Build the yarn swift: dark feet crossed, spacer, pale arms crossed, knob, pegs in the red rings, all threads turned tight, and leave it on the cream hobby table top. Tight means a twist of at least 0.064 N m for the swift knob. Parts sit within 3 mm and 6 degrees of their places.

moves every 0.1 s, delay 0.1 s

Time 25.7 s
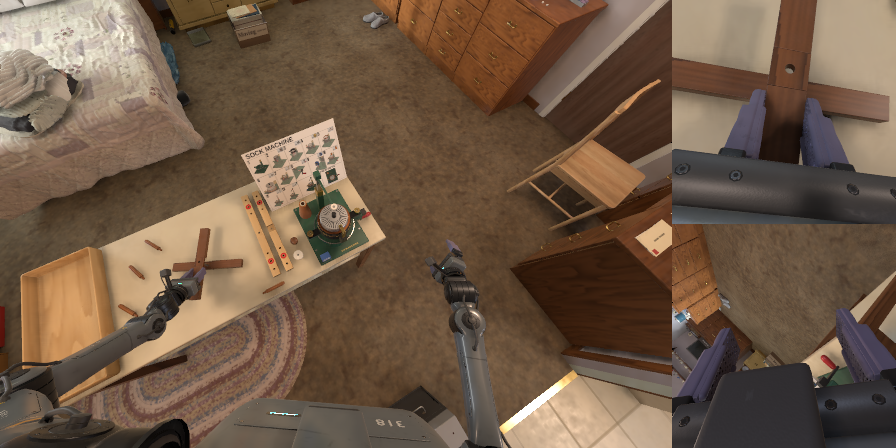C569 R600701298516569571462570440094e579642172 L362731285495573568600500508035e370610209

L499510499
hold
L500502500
hold
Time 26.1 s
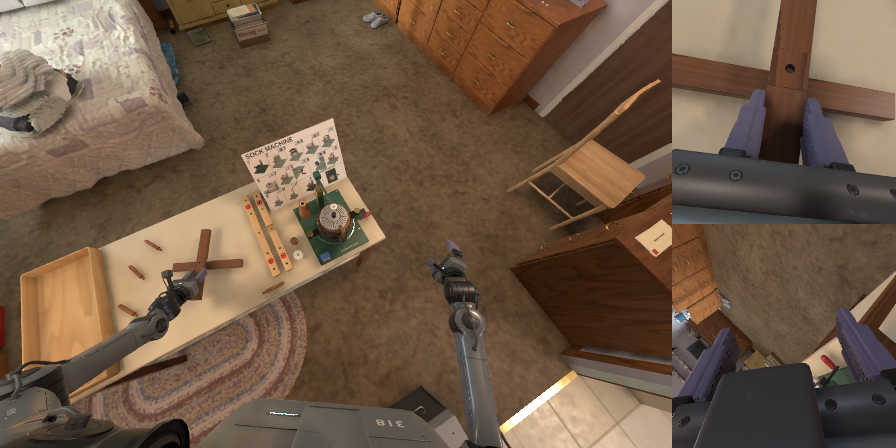C569 R600701298517569571462570440094e579642172 L362733285495573568600500508035e372612209

hold
L500500500499500499500
L499501501498500497500
L498501501497500496500
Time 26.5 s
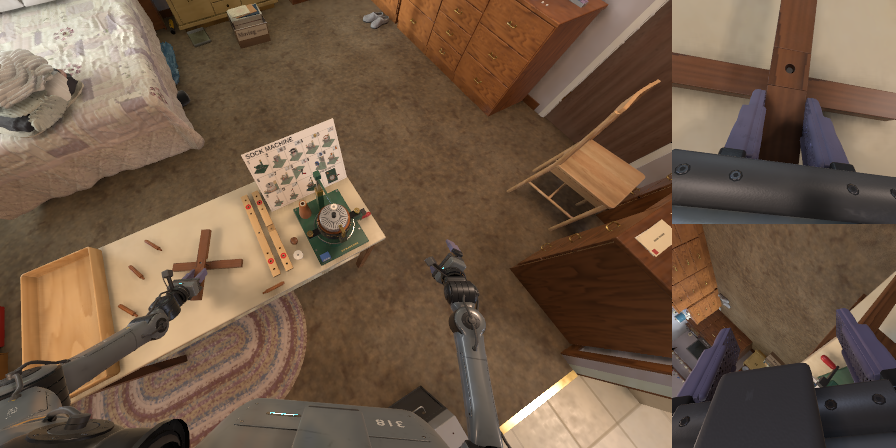C569 R600701298516569571462570440094e579642172 L362733285495573568600500508035e371612209

L499502501497500496500
L498505501
L499507501499499499500
L500506501
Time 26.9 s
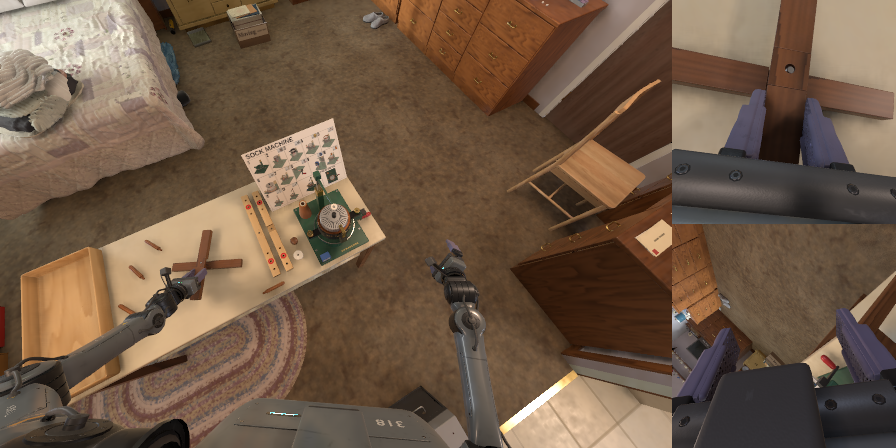C569 R600701298516569571462570440094e579642172 L361735285499576565600494508035e372612211

L500502501
hold
hold
hold
